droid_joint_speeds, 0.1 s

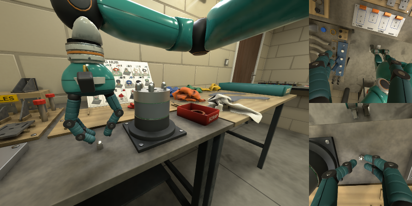R joints 95 54 -68 116 88 -91 3, 418 -98 894, 0 0 -100, 18 98 0, 16, tips 0 -17 146, 12 16 147, -12 16 146. L joints 27 135 19 85 -44 114 -72, 339 403 1263, 0 0 -100, 0 -100 0, 126, tips 0 75 145, 12 -74 147, -12 -74 147. Torso joints 434. Base. Head -40 15. Camera 175 -60 1019, 74 -62 -26, -64 -77 0

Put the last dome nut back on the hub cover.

[-0.06, -0.02, -0.04, -0.01, -0.08, 0.04, 0.00, 0.87, 0.000, 0.000, 0.000, 0.000, 0.000, 0.000, 0.000, 0.000, 0.000, 0.00, 0.00, 0.00, 0.00, 0.00, 0.00, 0.00, 0.00, 0.000, 0.000, 0.000, 0.000, 0.000, 0.000, 0.000, 0.000, 0.000, 0.000, 0.000, 0.000, 0.00, 0.00, 0.00]
